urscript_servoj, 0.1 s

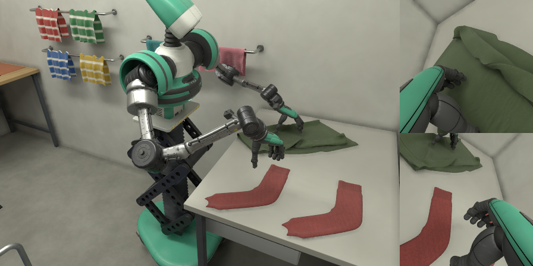R joints 38 42 -21 103 76 -87 -34, 486 -192 377, 0 -1 -100, 41 91 0, 69, tips 15 4 124, 21 89 125, 4 89 125, -13 89 122, -27 90 109. L joints 14 51 -27 116 16 -78 64, 469 288 238, 1 0 -100, -91 -42 -1, 96, tips 15 10 124, 21 -104 125, 4 -104 125, -13 -104 122, -28 -102 104. Torso joints 291. Base. Camera 705 -1031 976, -42 76 -50, 89 46 -4
servoj([0.6703, 0.7340, -0.3601, 1.8057, 1.3181, -1.5221, -0.5864]) # right
rq_move(71) # right
set_thumb([0.015, 0.004, 0.124]) # right
set_index([0.021, 0.089, 0.125]) # right
set_middle([0.004, 0.089, 0.125]) # right
set_ring([-0.013, 0.089, 0.122]) # right
set_little([-0.027, 0.090, 0.109]) # right
servoj([0.2488, 0.8833, -0.4761, 2.0282, 0.2791, -1.3650, 1.1214]) # left
rq_move(0) # left
set_thumb([0.015, 0.010, 0.124]) # left
set_index([0.021, -0.104, 0.125]) # left
set_middle([0.004, -0.104, 0.125]) # left
set_ring([-0.013, -0.104, 0.122]) # left
set_little([-0.028, -0.102, 0.104]) # left
set_torso([0.291])
set_base([0.000, 0.000, 0.0000])

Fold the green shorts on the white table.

set_index([0.021, 0.088, 0.125]) # right
set_ring([-0.013, 0.088, 0.122]) # right
set_little([-0.027, 0.091, 0.109]) # right
servoj([0.2812, 0.8169, -0.4848, 2.0006, 0.2118, -1.4729, 1.2083]) # left
set_middle([0.004, -0.105, 0.125]) # left
set_little([-0.028, -0.103, 0.104]) # left
set_base([0.000, 0.000, -0.0002])
